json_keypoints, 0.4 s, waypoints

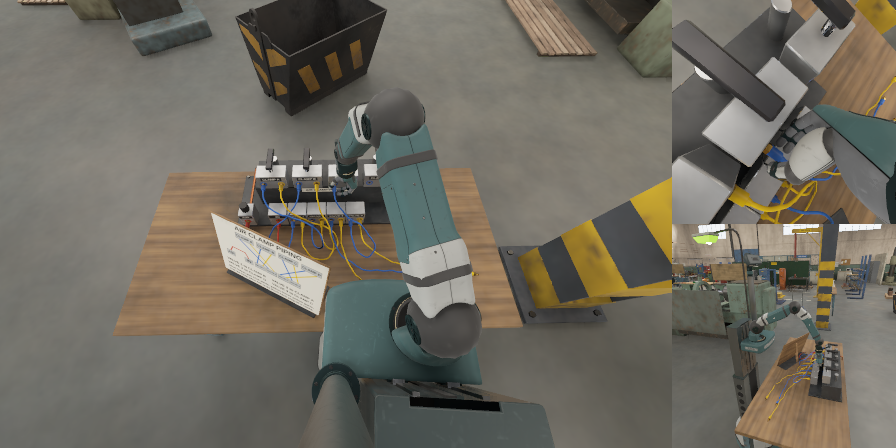R 568 206 999, 2 61 -79, 3 -79 -61, 25, tips 15 27 124, 21 67 125, 4 67 125. Base. Head 3 63. Camera 3 176 1811, 45 2 -89, 5 -100 0
{"arm": {"points": [565.7, 133.0, 1093.6, 567.7, 224.3, 1012.4, 569.0, 188.7, 984.9], "thumb": [14.8, 26.9, 124.2], "index": [21.0, 66.8, 125.1], "middle": [4.5, 67.0, 125.1]}, "base": [0.0, 0.0, 0.000], "head": [0.050, 1.100]}

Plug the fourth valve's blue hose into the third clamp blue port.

{"arm": {"points": [564.2, 134.6, 1091.1, 566.2, 226.0, 1010.0, 567.6, 190.1, 982.3], "thumb": [14.6, 26.9, 124.3], "index": [20.6, 67.0, 125.1]}, "base": [0.1, 0.0, 0.000]}
